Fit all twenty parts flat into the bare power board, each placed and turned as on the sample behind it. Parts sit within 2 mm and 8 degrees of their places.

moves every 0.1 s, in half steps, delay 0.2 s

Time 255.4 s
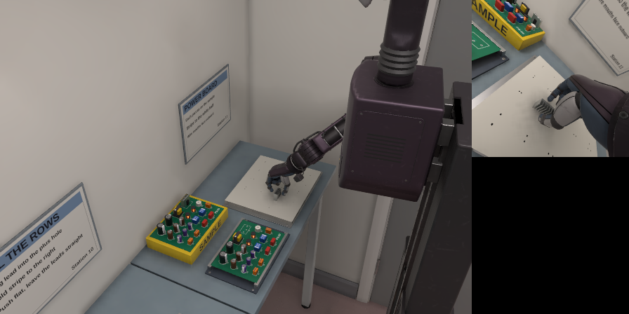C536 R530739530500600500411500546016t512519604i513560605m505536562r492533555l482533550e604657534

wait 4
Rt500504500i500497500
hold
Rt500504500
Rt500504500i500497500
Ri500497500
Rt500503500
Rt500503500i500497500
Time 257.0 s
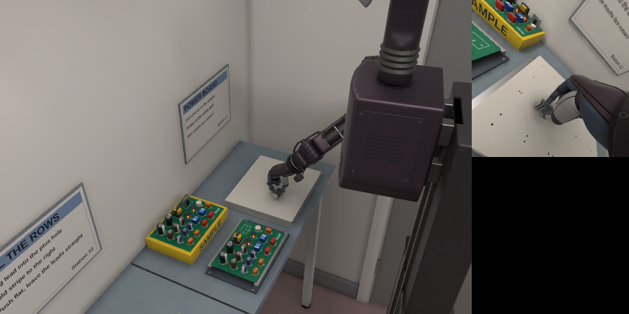C536 R530739530500600500411500545003t513529604i513553605m505536562r492533555l482533550e604657534

R498500500t500499500i500496500
Rt500503499i500497499
Rt501508497i501494497m500500499r500501499l500500499
R498500498t502514495i502491496m500500497r500500497l500500498
Rt501513496l501500498
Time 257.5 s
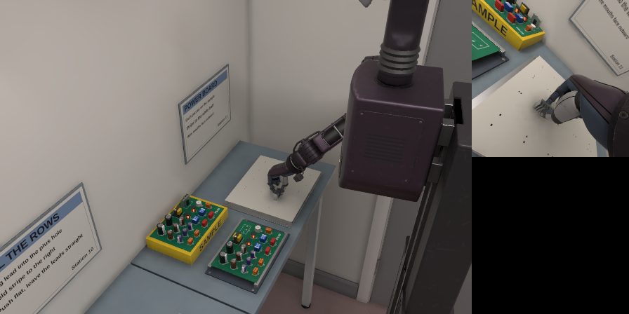C536 R530739530500600500411500545002t513529605i513551605m505536562r492533555l482533550e604657534

Rt501511496i502490497m500500497l501500498
Rm500500497r500500498l501500498
Rr500500498
Ri501489496m500500497r500500498l500500498
hold
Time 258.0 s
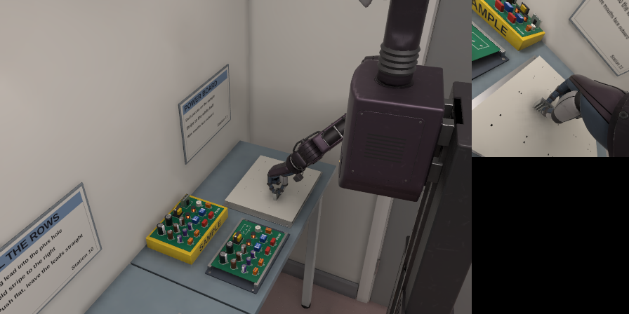C536 R530739530500600500411500545000t513531604i514551605m505537558r492533552l483533547e604657534

R500494498m500500498r500500498l500500498
R500488498t501510497m500500498
R500478498
R498470498500498500500m500501498r499501499l500501499
R496454496500486500500
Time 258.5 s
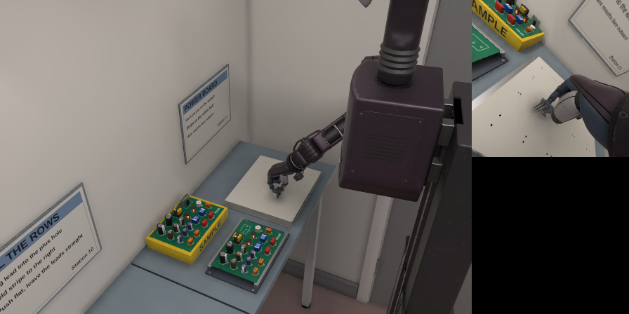C536 R530737529500600500411500545000t513531604i514551605m505537554r492533549l482533544e604655535

R493442491500470500500
R489448485500454500500
R485466481500444500500r500501499l500501499
R482484475500438500500
R478494472500436500500
